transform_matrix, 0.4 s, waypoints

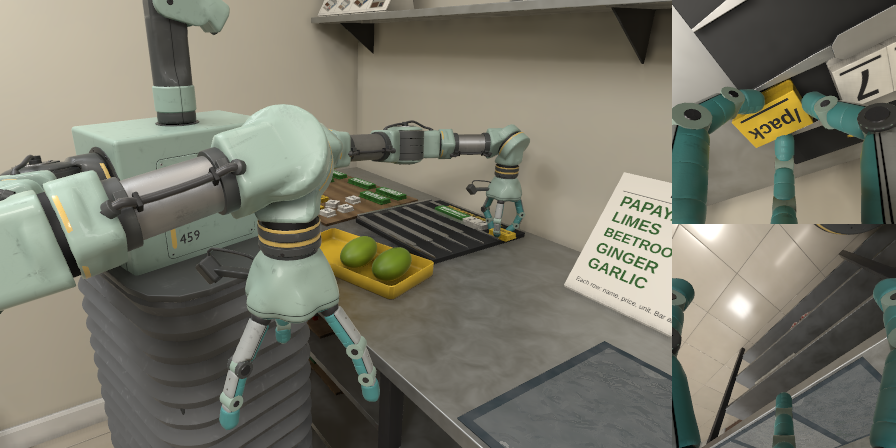R 440 -110 188, 0 0 -100, 0 100 0, 142, tips 0 -82 147, 71 41 147, -71 41 147. L 219 808 37, 0 0 -100, -98 21 0, 36, tips 0 25 146, 24 -13 146, -23 -13 146. Base. Camera 770 -377 523, -66 66 -36, 71 71 0
right matrix: -1.000 0.002 -0.003 0.440 0.002 1.000 0.001 -0.110 0.003 0.001 -1.000 0.188; gripper: 0.142; thumb: 0.000 -0.082 0.147; index: 0.071 0.041 0.147; middle: -0.071 0.041 0.147
left matrix: -0.211 -0.977 -0.001 0.219 -0.977 0.211 0.002 0.808 -0.002 0.001 -1.000 0.037; gripper: 0.036; thumb: 0.000 0.025 0.146; index: 0.024 -0.013 0.146; middle: -0.023 -0.013 0.146
base: 0.000 0.000 0.000

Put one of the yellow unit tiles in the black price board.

right matrix: -1.000 0.002 -0.001 0.440 0.002 1.000 0.001 -0.110 0.001 0.001 -1.000 0.189
left matrix: -0.224 -0.974 -0.020 0.221 -0.973 0.223 0.060 0.807 -0.054 0.033 -0.998 0.040; gripper: 0.041; thumb: 0.000 0.028 0.146; index: 0.026 -0.015 0.146; middle: -0.026 -0.015 0.146
base: 0.000 0.000 -0.001
